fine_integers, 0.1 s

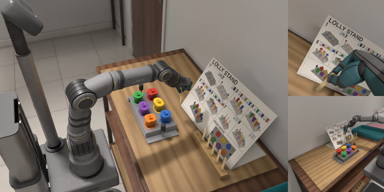R 524 60 224, 8 25 -96, 99 -13 5, 0, tips 13 31 104, 15 41 105, 6 37 55. Base. Camera 49 -765 1046, 25 70 -67, 94 -34 0
52396,6026,22397,-22380,-19752,-3407,0,1269,3083,10447,1469,4127,10501,561,3691,5542,0,0,0

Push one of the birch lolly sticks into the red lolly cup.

50139,11638,23393,-22382,-19761,-3507,0,1356,3707,10265,1539,3630,10359,559,3692,5531,7,-26,1
